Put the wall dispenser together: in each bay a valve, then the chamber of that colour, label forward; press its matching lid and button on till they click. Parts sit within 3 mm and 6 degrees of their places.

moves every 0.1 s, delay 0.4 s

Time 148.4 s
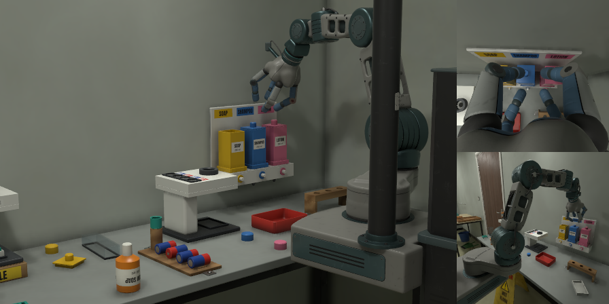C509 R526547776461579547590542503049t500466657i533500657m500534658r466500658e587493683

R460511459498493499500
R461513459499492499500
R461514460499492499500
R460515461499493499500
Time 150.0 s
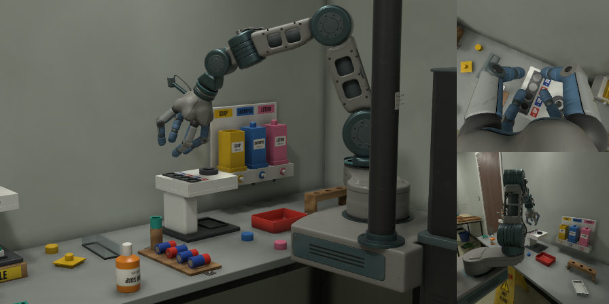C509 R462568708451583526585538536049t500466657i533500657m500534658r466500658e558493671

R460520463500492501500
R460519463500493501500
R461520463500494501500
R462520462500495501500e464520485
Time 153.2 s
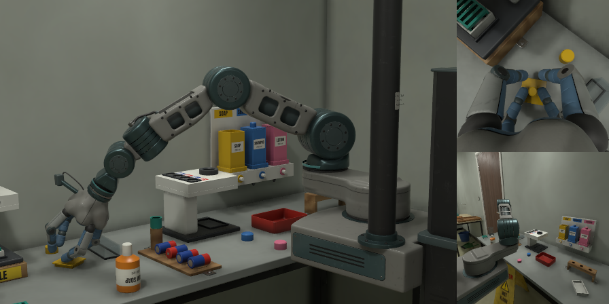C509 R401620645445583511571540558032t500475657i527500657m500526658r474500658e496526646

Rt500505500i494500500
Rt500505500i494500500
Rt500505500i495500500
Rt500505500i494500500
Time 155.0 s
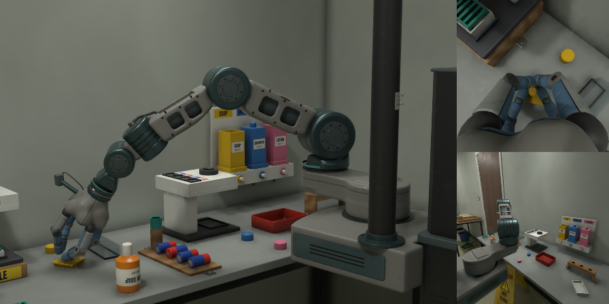C509 R401619645445583511572539558014t500492658i512500659m500525657r475500657e496526646

R523465537501503500500t500503498
R526469539501504499500i495500497
R529472539501505499500
R530473540501506499500
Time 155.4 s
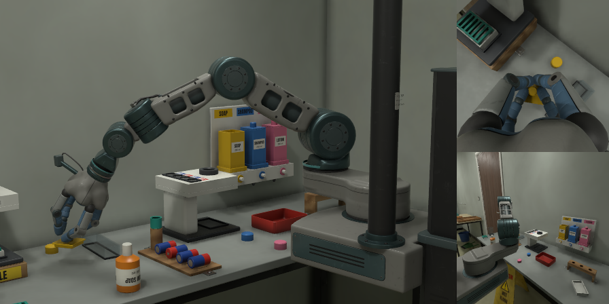C509 R401607650445583512572539557014t500492658i512500659m500525657r475500657e501520649

R532474540502507499500
R532475539502507499500t500502498
R533476539502506500500i495500497
R533476539501506500500i496500497
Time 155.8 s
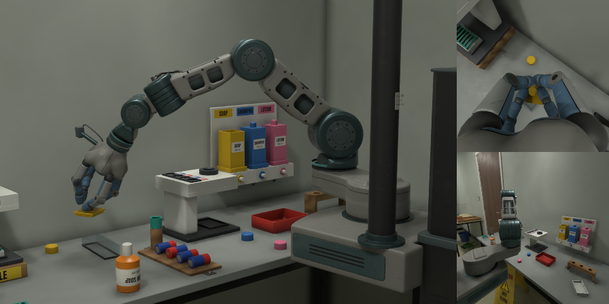C509 R412593666446583516575538554014t500492657i512500658m500525657r475500657e513510658

R534476539501506499500
R534477538502507499500i496500498
R534478538502507500500
R535478538502506500500t500502499
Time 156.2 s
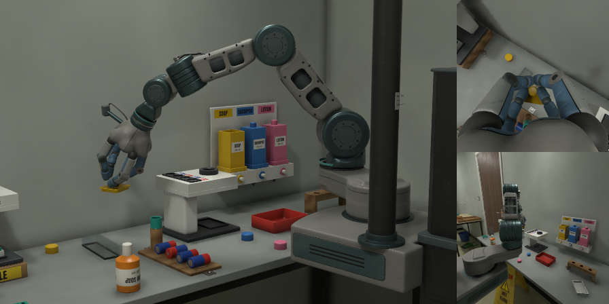C509 R426582683448582523580537547014t500491657i512500658m500525657r475500657e526502664

R535478539502506500500i496500498
R535478539502507500500
R536479539502507500500
R536480540502506500500
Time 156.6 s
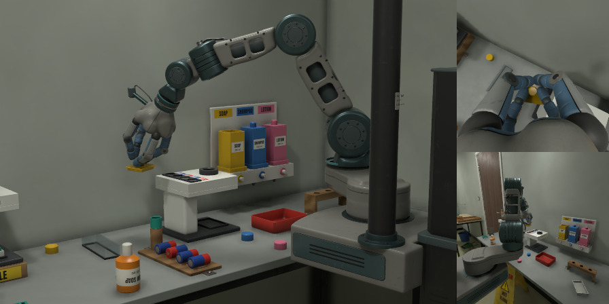C509 R440572700451582529584536540014t500492657i513500657m500524657r475500657e539497669

R536481540502506500500e525499507
R535482540502506500500t500501499i497500498
R536483540502506500500
R535484540502506501500
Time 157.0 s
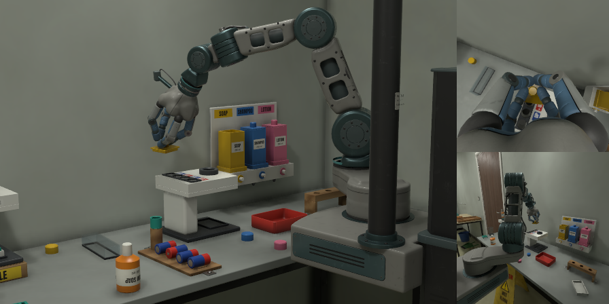C509 R455563717453581536587536533014t500492657i513500657m500524657r475500657e551493672

R536486541502506501500
R536487542501505500500
R535491544501504500500
R534495543
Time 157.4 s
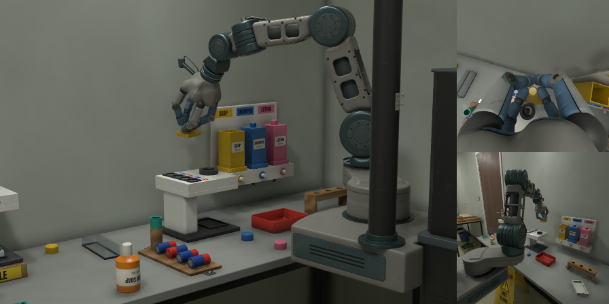C509 R470555734456579542590535527014t500491657i513500657m500524657r475500657e561492675

R533499541
R528502536500501501500
R519506526
R512506516
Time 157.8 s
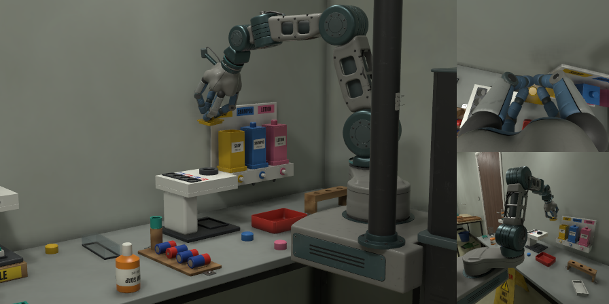C509 R483550750459578547591535522014t500491656i513500657m500524657r475500657e568492678

R507505508
Ri497500498
R501501501t500501499
hold
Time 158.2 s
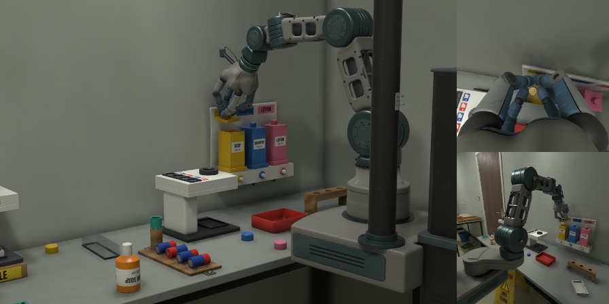C509 R496550767459578548591536520014t500491656i513500657m500524657r475500657e571494683

hold
Ri498500499
hold
hold
hold
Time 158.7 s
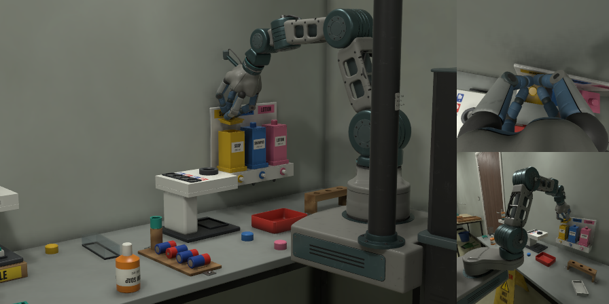C509 R498552770459578548591536520015t500491656i513500656m500524657r475500657e572494685

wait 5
R501503500504500501500
R503507499507501502500
R503509498506501502500
R502510499503500501500
R500510500
R500508500
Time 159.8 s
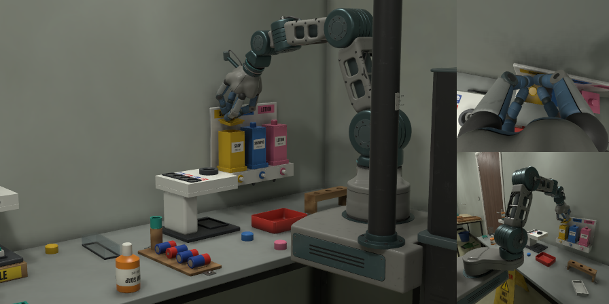C509 R498553770459577549591536521015t500491656i513500657m500524657r475500657e572494684

R500504498
R500502496
R500500495
R499500496
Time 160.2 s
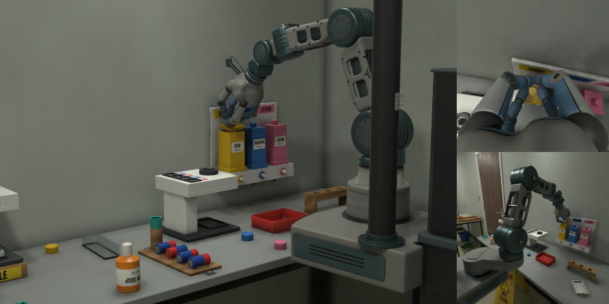C509 R499557770457573554590536522015t500491656i513500657m500525657r475500657e574493682

R499500498497500501500
R499501501493500501500
R500502503491500501500
R501503504491500501500
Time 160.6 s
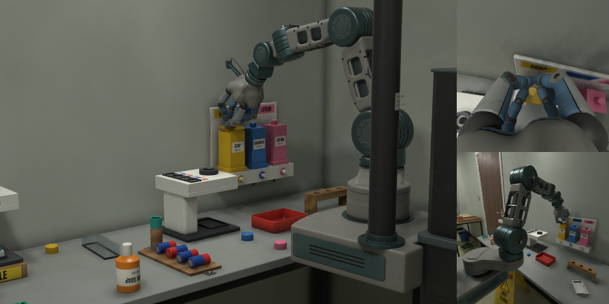C509 R499558768457573554590536522015t500491656i513500657m500525657r475500657e574493682

R501503504493500501500
R501503505495500500500
R500505505497500500500
R500507504498500500500e501505507
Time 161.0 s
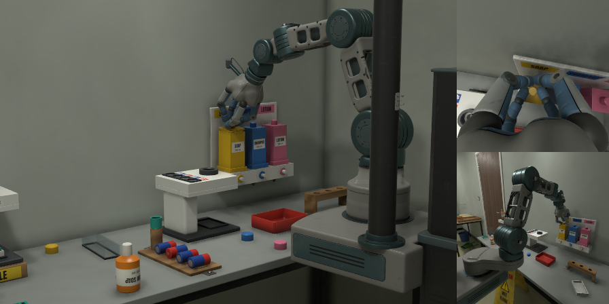C509 R499559769457577546590540518015t500491656i513500657m500524657r475500657e573494684

R501509502
R501512501
R501515501
R501518501
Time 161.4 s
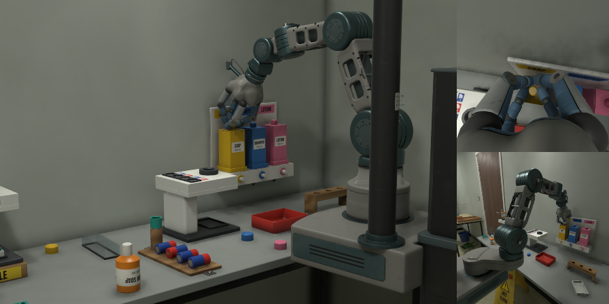C509 R499560770456580541590541516014t500491656i513500657m500524657r476500657e572495688

R501518501r504500500
hold
hold
hold
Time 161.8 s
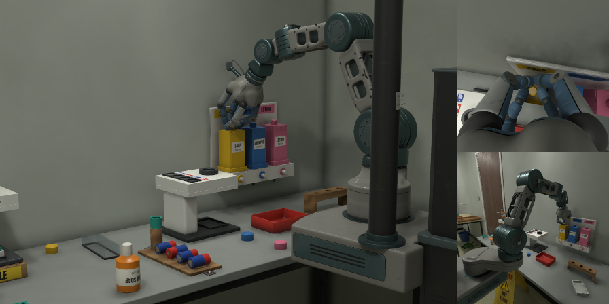C509 R499561770455579542589542516013t500491656i513500657m500523656r476500656e573496689

R501510501
R501504501t500501500r503500500
R501501501t500494501i504500500m500499500r501500500
R501499501t500482502i516500502m500504501r496500501
R501499501t500475501i523500501m500507500r492500501
R501499500m500507500
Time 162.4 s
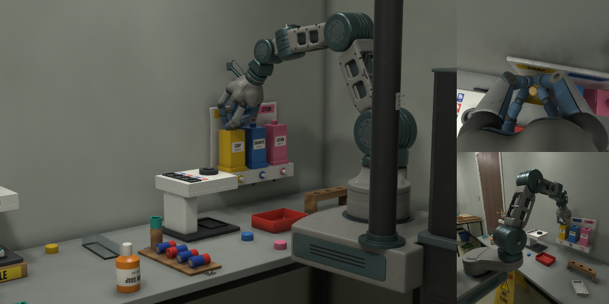C509 R499561770456580541590541516013t500491656i513500657m500523657r477500656e573496689

R502497499m500507501r492500501
R503496498t500498500i512500502m500507501r493500501
R504495495m500504501
R505495494t500501500i508500502m500501500r499500500
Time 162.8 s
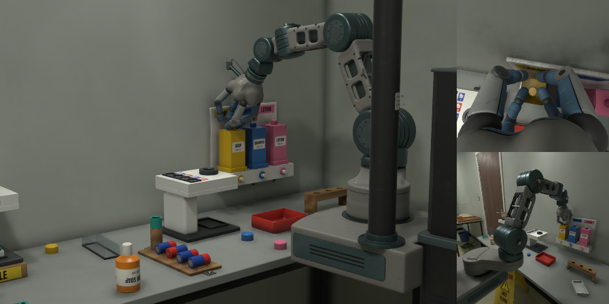C509 R499560770456580540590541515037t500471658i524500656m500527657r473500657e572496689

R504497495t500501500i503500502m500498500r501500500
Rt500501500i498500501r502500500
Rt500501500i496500500
Rt500501500i496500499
